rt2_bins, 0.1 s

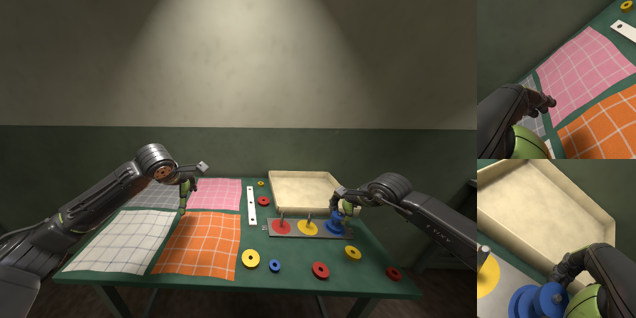R 556 -342 877, 0 0 -100, 100 1 0, 36, tips 14 20 124, 24 71 125, 7 72 125, -10 43 55, -22 42 51. L 535 189 952, 0 0 -100, -100 0 0, 96, tips 15 12 123, 21 -106 124, 4 -106 125, -13 -107 122, -28 -104 102. Base. Camera 114 3 1311, 90 4 -44, 4 -100 0

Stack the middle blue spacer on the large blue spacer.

0 128 128 126 128 128 128 198 128 128 128 128 128 128 128 128 128 128 128 128 128 128 128 128 128 128 128 128 128 0 128 128 128 128 128 128 128 128 128 128 128 128 128 128 128 128 128 128
